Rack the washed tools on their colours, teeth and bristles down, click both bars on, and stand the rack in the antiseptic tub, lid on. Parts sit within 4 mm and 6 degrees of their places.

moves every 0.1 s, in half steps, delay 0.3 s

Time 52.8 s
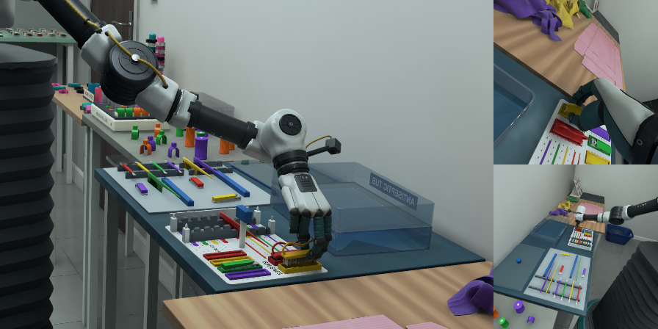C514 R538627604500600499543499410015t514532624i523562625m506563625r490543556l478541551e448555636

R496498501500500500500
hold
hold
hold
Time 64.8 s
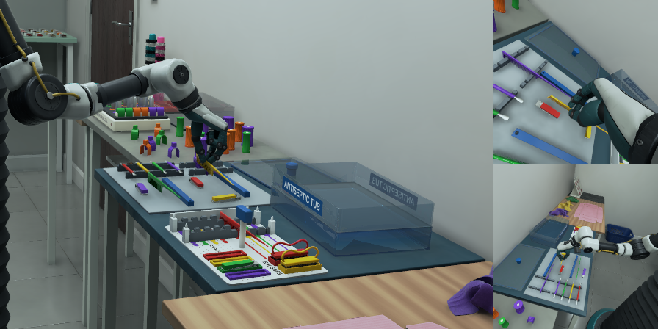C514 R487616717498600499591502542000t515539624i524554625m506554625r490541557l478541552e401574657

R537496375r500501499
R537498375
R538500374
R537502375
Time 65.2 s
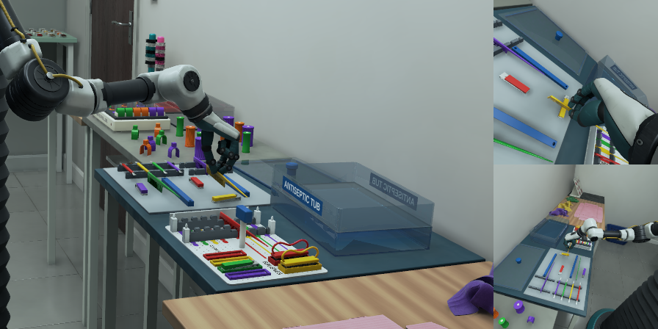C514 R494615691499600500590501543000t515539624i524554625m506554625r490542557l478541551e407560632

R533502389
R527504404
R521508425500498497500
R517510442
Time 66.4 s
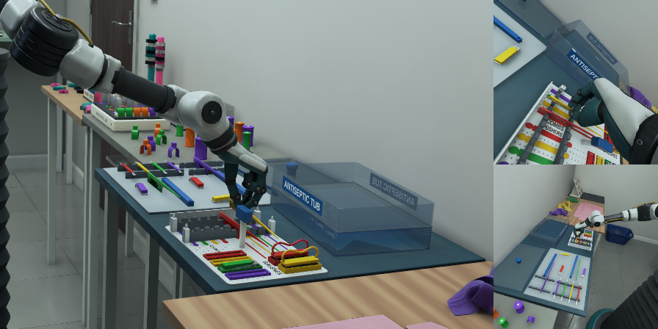C514 R507620650501600500590499544000t515539624i524554625m506554625r490542556l478542551e413541618

hold
R495496504
hold
hold
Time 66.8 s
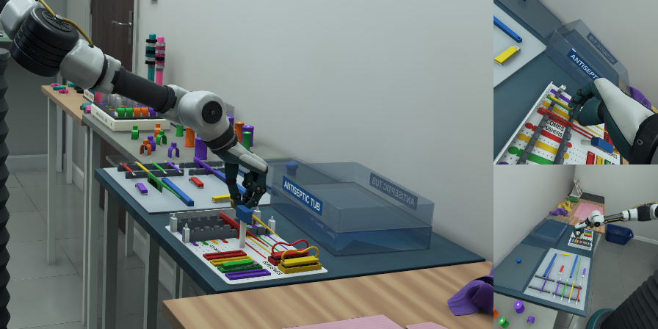C514 R507620650500600500590500544000t515539625i524553625m506553625r490542556l478542551e413541618

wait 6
R497504503497502497500
R497512503495502494500
R496520501494504492500
R497520500494502492500
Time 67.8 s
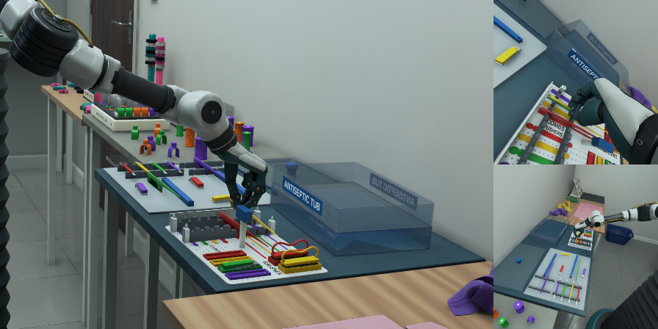C514 R506620650501600500590500544000t515539625i524553625m506553625r490542556l478542551e412541618

R497520503496496495500
R497516503497488497500
R496516501t501513495i499495499
R497516500
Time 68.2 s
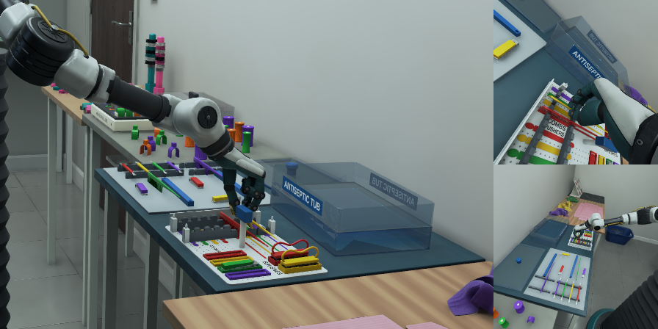C514 R507624650506600496590497542000t515538625i524553625m506553624r490542556l478542551e410547620

Ri499498500m500498500
Rt501506498i499498499m500500501
Rt501505498i499497498m500499500r500500501
R495494504500498500500t501507498i499496498m500498499
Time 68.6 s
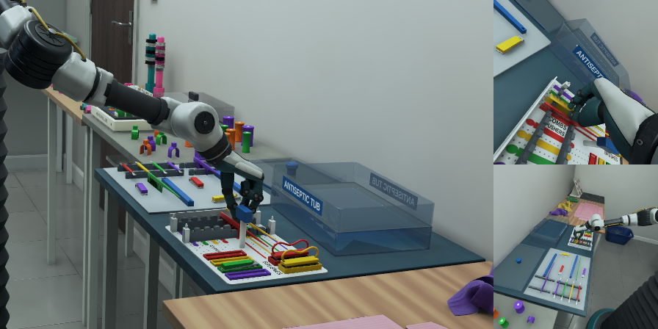C514 R506626649507600496588496547000t515542623i524551625m506550623r490542556l478542551e410548622

Rt501508497i499495498
Rm500498499r499501499
hold
R500494500498502504500t501506498i499497499m500499499r499500500
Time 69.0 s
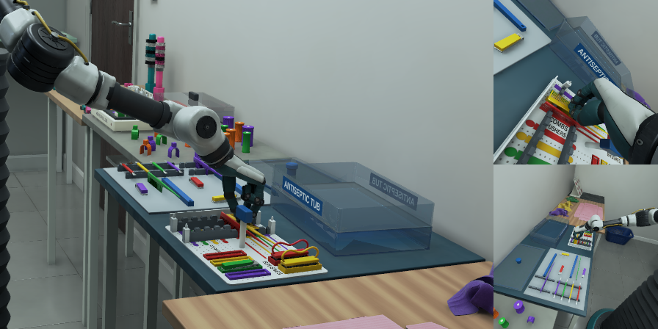C514 R507627650506600496588497547000t515543623i523551625m506551624r490542557l478542551e410548622

R501492502496502511500t500498500i500503500m500505501r500498504l501498502
R505488503494504521500t500490501i500508500m500510501r501496505l500499504
R508490504492504528500t500488502i501510501m500511502r501499505l500499505
R509492505490506532500t500490501i500509501m500508501r500500503
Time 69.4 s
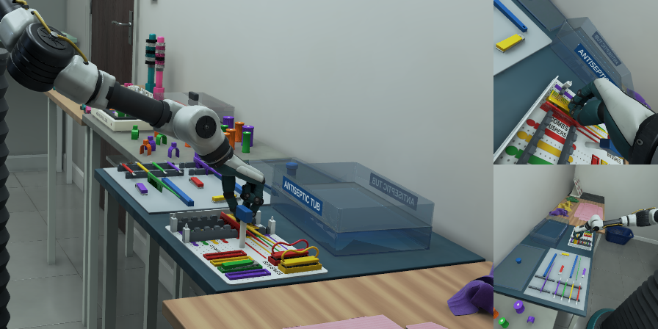C514 R507627650504600495588498547000t515543623i523551625m506551624r489543557l478541551e411548622

R508494504489506533500r500499503
R507494505490504529500r500500502l500500502
R502496506494502521500r500500502
R498496504496502514500r500500502
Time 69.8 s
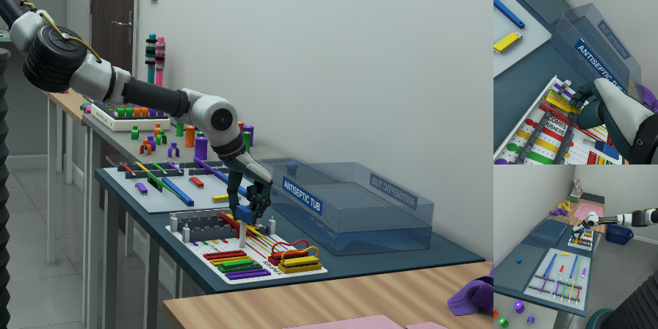C514 R508626649485598490588518544016t515531624i524562626m506563625r490540563l478540556e419551634

Rr500500502l501500501
R496494501498500501500l501499502
Rl501500501
Rl500500501
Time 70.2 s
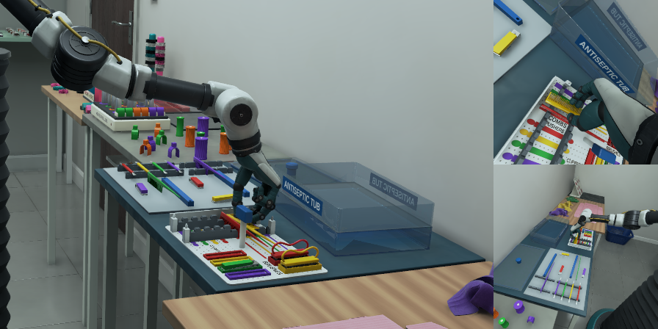C514 R508626650471595487586531541018t515530624i523563626m506563625r490540565l478540558e425550645

hold
hold
hold
hold
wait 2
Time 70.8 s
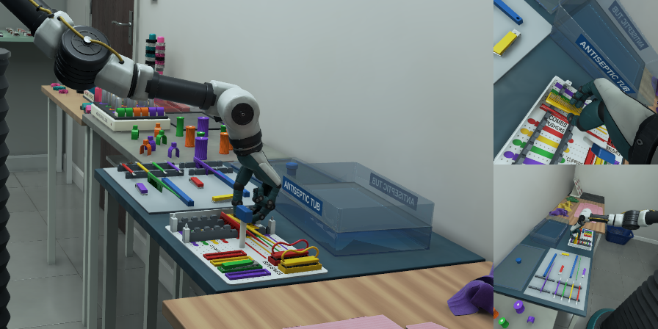C514 R508626650472595486585531541018t515530624i523563626m506563625r490540566l478540560e424550645

hold
R494498499
R494500499498500501500
R497502500498500504500
R498500501498500504500
R498500504
R495500504498500501500
hold
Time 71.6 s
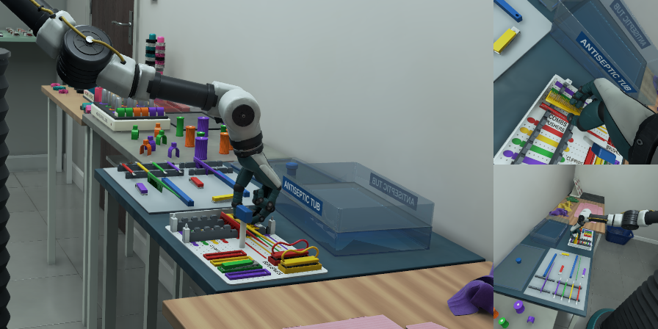C514 R509626650470594486585533541018t515530624i523563626m506563625r490540566l478540560e426550648

R496498501
R496500501i501501500
R497500503
R497500503
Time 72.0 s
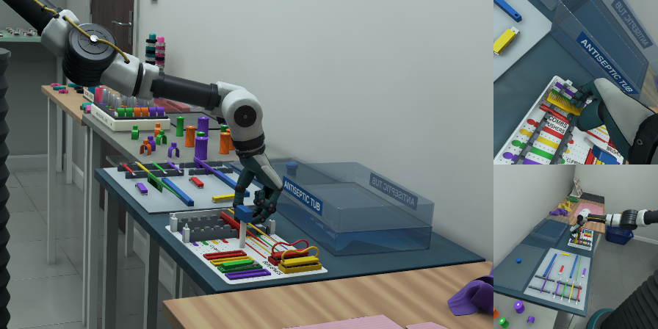C514 R509627650469594485585534541018t515530624i523563626m506563625r490540566l478540560e427549650

hold
R496498501i499500500
R496498501
hold
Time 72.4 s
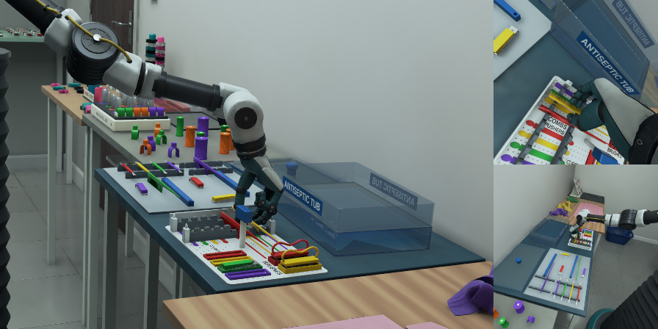C514 R510628650469594485585534541019t515530624i524564626m506564625r490540566l478540560e428549652

R494496502
hold
Rm500499500
hold
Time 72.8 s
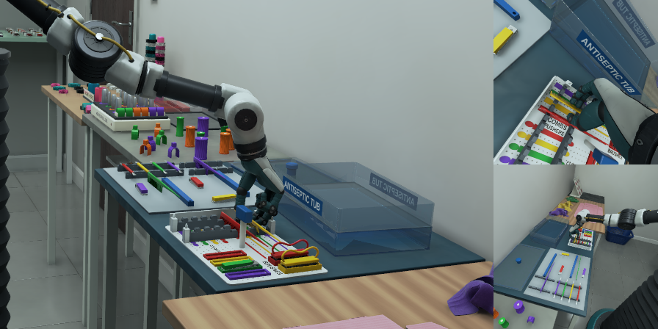C514 R510628650469594485585534541019t515530624i523564626m506564625r490540566l478540560e429548654

hold
hold
R492492499
Rm501498500
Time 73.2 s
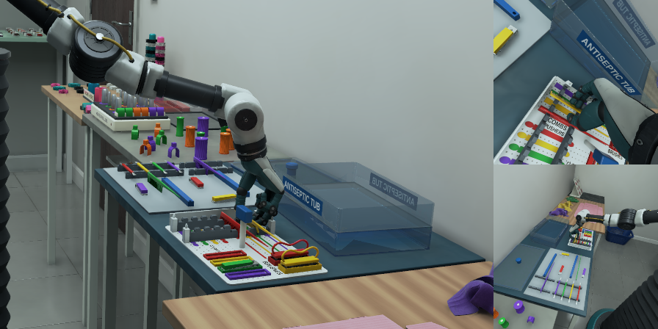C514 R510628650469594485585534541019t515530624i523564626m506564625r490540566l478540560e429548654

hold
Rm500498500
R490496501
Rm499498499
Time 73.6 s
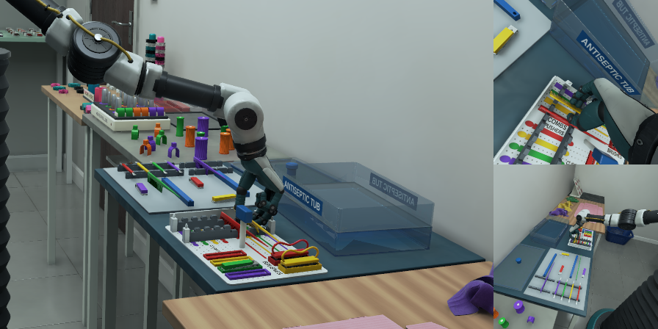C514 R510628650469594485585534541019t515530624i523564626m507564626r490540566l478540560e429549653

R492496499500500497500
R497494500504500492500m500498499
R498494501506500485500m500498499
R500492503512500477500
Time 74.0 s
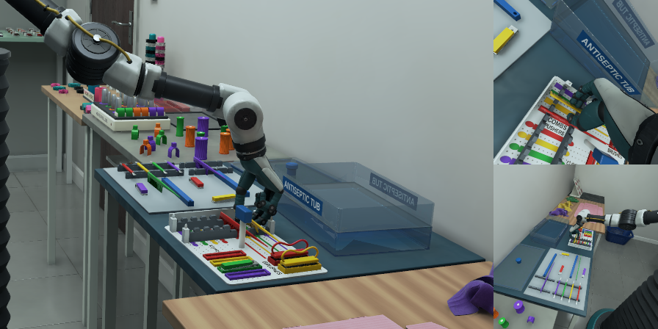C514 R509628650469594485585534541018t515530624i523564626m506564626r490540566l478540560e428549652

R500492503514500470500m500501500
R500492503516500469500
R498494504515500472500
R497494503512500477500
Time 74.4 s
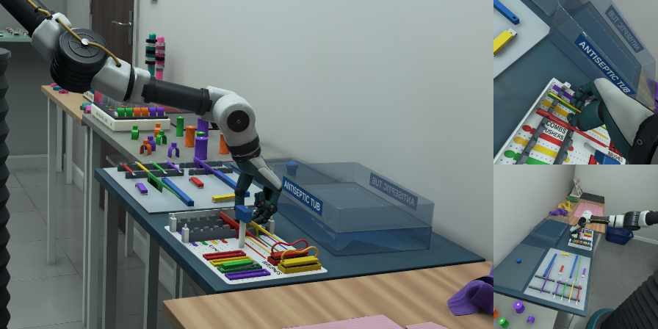C514 R511628651483598491589519543018t515530624i523564626m506562625r490540566l478540560e421552639

R497496503508500485500
R497496503
hold
hold
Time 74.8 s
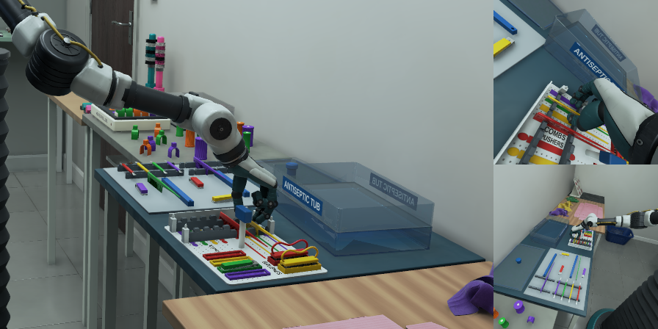C514 R511628651499600499590501544018t515530624i523564626m506563625r490540566l478540560e415551630

hold
hold
hold
R500496503
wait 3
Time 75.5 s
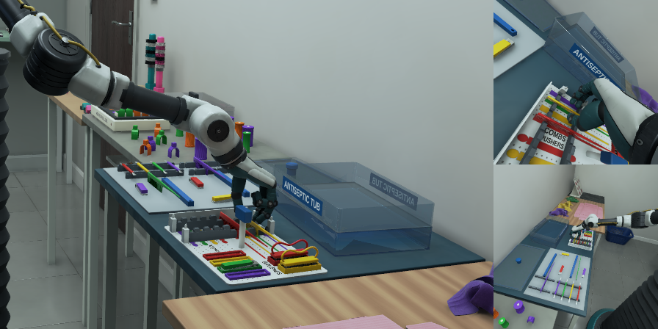C514 R511628651500600500590500544018t515530624i523564626m506563625r490540566l478540560e415551630

R494496499t500504500i500495500m500496500
R492496499
R492496499t500504500i500494500m500495500
Rt500504500i500494500m500495500
Rt500504500i500494500m500495500
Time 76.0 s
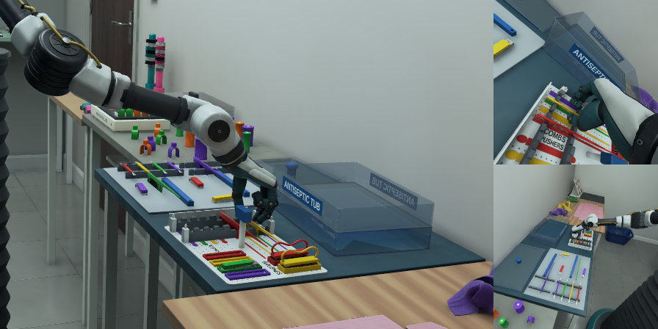C514 R511628651500600500590500544014t515532624i523561626m506561625r490540566l478540560e415551630

R497496503t499504500i500494499m500495500
Rt499504500m500495500
Rt500503499i500498499m500499499
R497494503t501507497i499496498m500499498r500500498l501500498
